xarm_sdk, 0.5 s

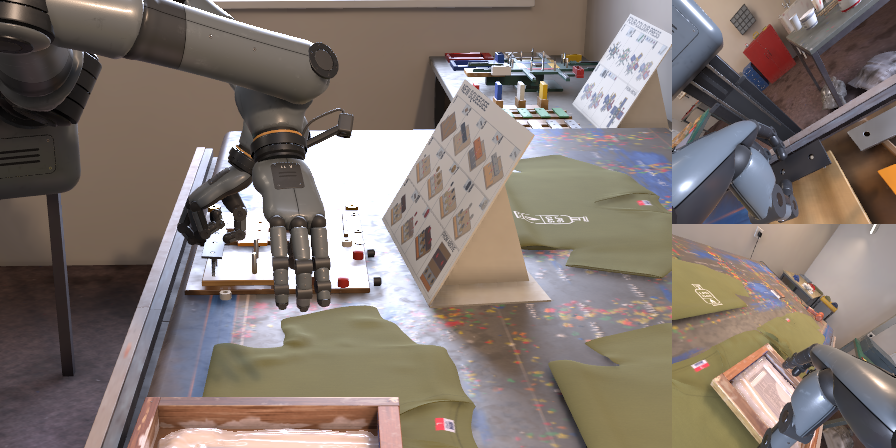R 320 -479 192, 0 1 -100, -17 -99 -1, 96, tips 17 -13 122, 29 106 123, 6 107 125, -18 107 121. L 355 41 54, 3 -7 -100, 99 -15 4, 14, tips 17 -25 108, 26 -67 109, 6 -45 63, -14 -43 56. Base. Camera -84 -1615 657, 35 88 -32, 93 -37 0
right.set_servo_cartesian([320.2, -478.5, 191.5, -179.6, 0.3, -9.5])
right.set_gripper_position(850)
right.move_thumb(16.9, -12.7, 121.9)
right.move_index(29.1, 106.0, 123.5)
right.move_middle(5.6, 107.0, 124.6)
right.move_ring(-18.0, 106.8, 121.1)
left.set_servo_cartesian([354.5, 41.1, 54.1, 177.7, 3.5, 81.3])
left.set_gripper_position(124)
left.move_thumb(17.1, -25.4, 107.8)
left.move_index(25.8, -66.9, 109.4)
left.move_middle(5.6, -44.9, 63.0)
left.move_ring(-13.5, -42.6, 56.4)
base.move(0.0, 0.0, 0.0)

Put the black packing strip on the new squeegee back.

right.set_servo_cartesian([320.3, -478.4, 191.5, -179.6, 0.3, -9.5])
left.set_servo_cartesian([354.8, 41.0, 52.0, 177.2, 3.4, 81.2])
left.set_gripper_position(0)
left.move_thumb(18.6, -32.2, 104.9)
left.move_index(25.8, -60.9, 106.4)
left.move_middle(5.6, -44.9, 62.9)
left.move_ring(-13.4, -42.6, 56.3)
